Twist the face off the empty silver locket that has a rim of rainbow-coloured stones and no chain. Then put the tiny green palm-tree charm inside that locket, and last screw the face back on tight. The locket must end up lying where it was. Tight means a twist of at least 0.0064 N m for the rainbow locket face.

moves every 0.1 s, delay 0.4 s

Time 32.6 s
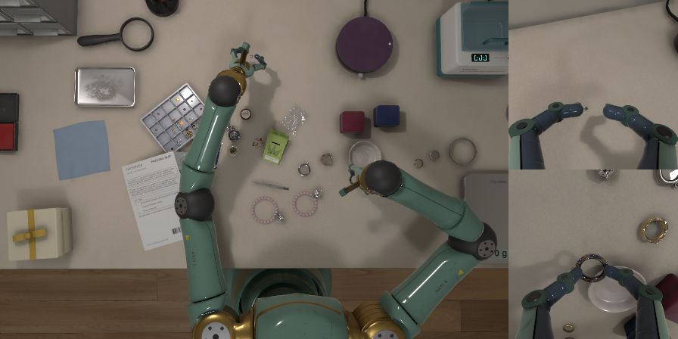C587 R562716255500600500445500584018t500485596i500515596e614690223 L501713329533563570591500458015t500513585i500487585e469704240

hold
hold
R500500499
hold
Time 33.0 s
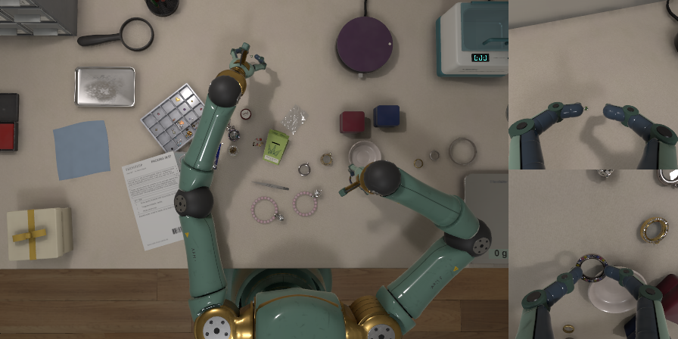C587 R562716255500600500445500584018t500485596i500515596e614692224 L502714329533563570591500458015t500513585i500487585e469706241

L500501499
L499510503
L499519506499501501500
L500524507
L500524507
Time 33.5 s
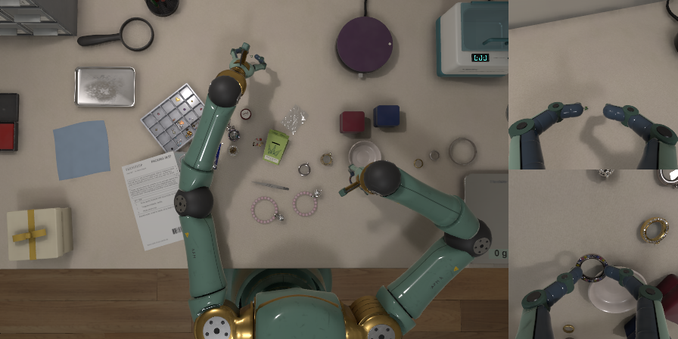C587 R562716255500600500445500584018t500485596i500515596e614692224 L501714329533563570591500458015t500513585i500487585e469706241

L499521504500501500500
L500517500
L499513498
L499508497
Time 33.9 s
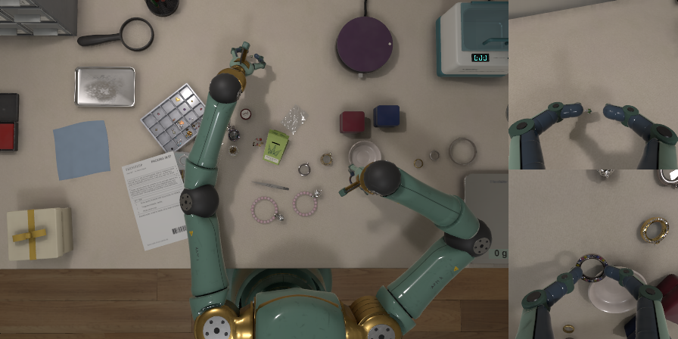C587 R562716255500600500445500584018t500485596i500515596e614692224 L501722332533564569590500457015t500513585i500487585e474707242

L500503497
hold
hold
L499501497t500499500i500501500
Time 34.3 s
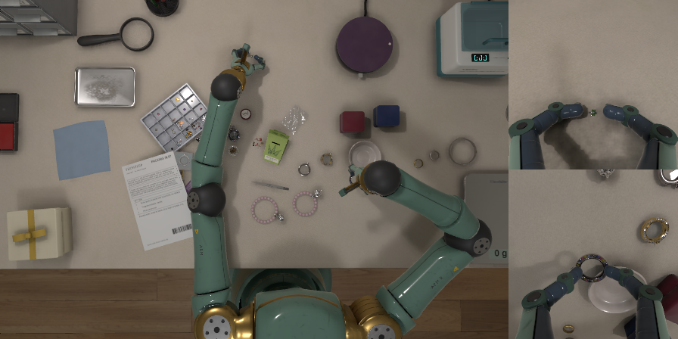C587 R562716255500600500445500584018t500485596i500515596e614692224 L501729334533565569590500456015t500513585i500487585e475710242

Lt500496500i500505500
hold
Lt500496500i500505500
Lt500497500i500505500
Lt500497500i500505500
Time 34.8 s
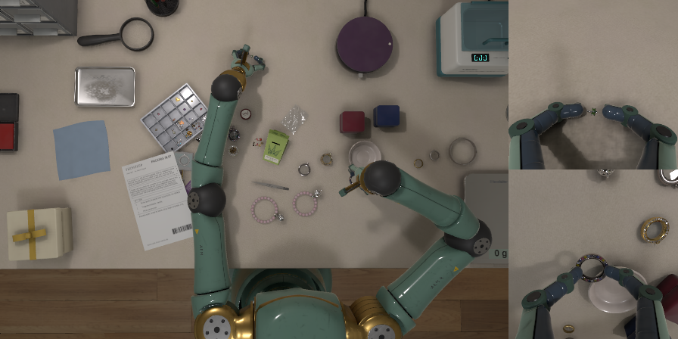C587 R562716255500600500445500584018t500485596i500515596e614692224 L502730334533564569590500456013t500512584i500488585e475710242

Li500505500
Lt500501500i500501500
Lt500499498i500505497
L500501497t500498498i500506496
Lt500497498
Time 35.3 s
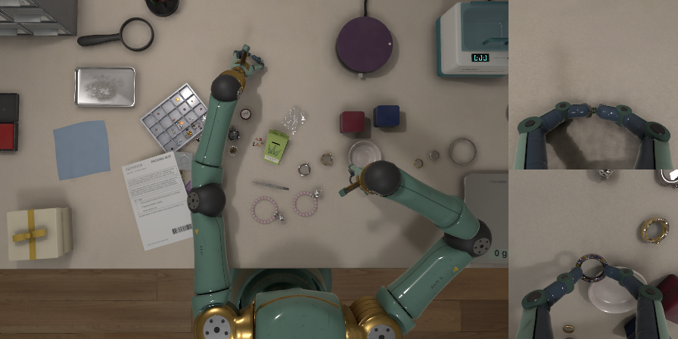C587 R562716255500600500445500584018t500485596i500515596e614692224 L501730333533564569590500457004t500508584i500493585e475710242

hold
hold
L500494496
L500486495
L501474492t500498499i500504498
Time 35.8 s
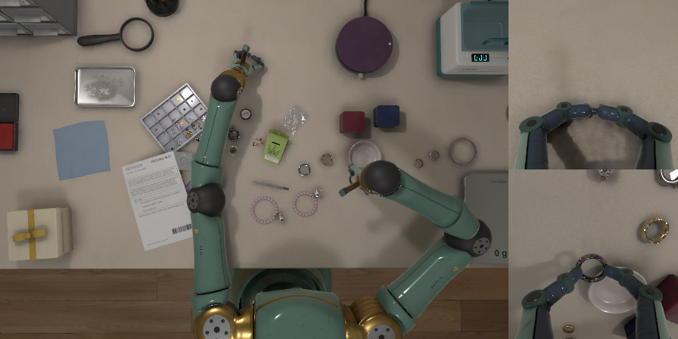C587 R562716255500600500445500584018t500485596i500515596e614692224 L501730334533564569590500457004t500508583i500493584e475710242

L504466487500500500500t500498500i500503500
L507468481t500497502i500502503
L506482485
Lt500496501
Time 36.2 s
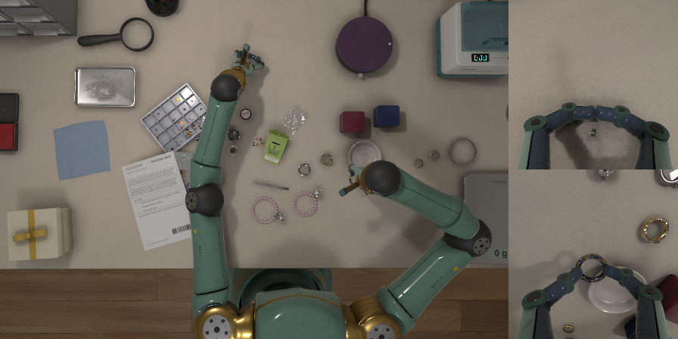C587 R562716255500600500445500584018t500485596i500515596e614692224 L502724332533565569590500456000t500506582i500497582e473708242

Lt500498498i500504497
Lt500496496i500508494
L498502499499500501500t500498497i500505496
L495507500496501502500t500503499i500498499
